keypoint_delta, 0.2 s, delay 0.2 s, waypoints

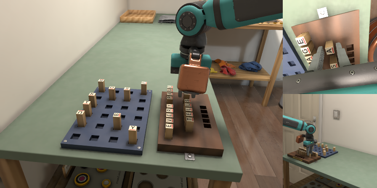R 144 329 600, 0 100 0, 99 0 -12, 30. Camera 371, 0 49 87, 100 -1 0

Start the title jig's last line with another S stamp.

R442461509508501521491501477
